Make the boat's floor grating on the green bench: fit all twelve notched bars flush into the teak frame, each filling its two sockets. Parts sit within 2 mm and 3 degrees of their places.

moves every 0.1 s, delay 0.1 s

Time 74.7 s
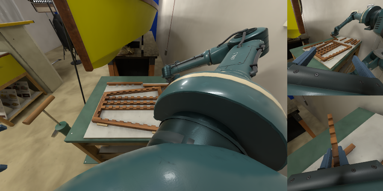C544 R558606407539563567588497452019e586527335 L407571276578507562560521423110e408596187 E447543

R475500496500481500500e504496495
R475499495499481500500e503494495
R475499494499480499500e503494495
R475500491500480499500
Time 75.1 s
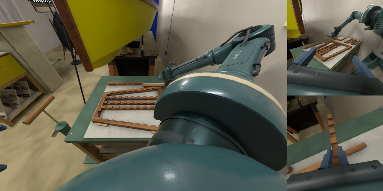C544 R547606406519563575598495479019e587525333 L407571276578507562560521423110e408596187 E447543

R474500489500481500500
R475500488500481500500
R475499487500481500500
R474499484500481500500
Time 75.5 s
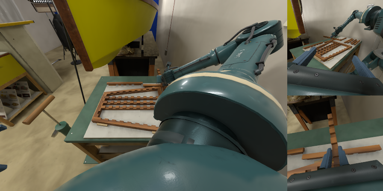C544 R535606401494563577599494512019e588522331 L407571276578507562560521423110e408596187 E447543

R474500482500481499500
R475500480500480499500
R475500479500480500500
R475499477501481500500
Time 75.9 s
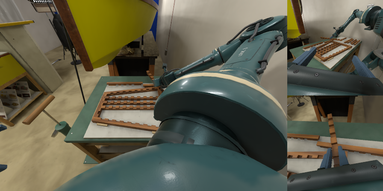C544 R525606394476564573593493537019e589520329 L407571276578507562560521423110e408596187 E447543

R475499475501481500500
R475500474500481499500
R475500473500481499500
R475499472501481500500
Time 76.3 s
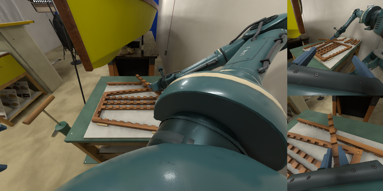C544 R514606383456563564578492561019e589519328 L407571276578507562560521423110e408596187 E447543

R476499470501481500500e503504498
R476500468500480500500
R476500467500480500500
R476500467500481500500
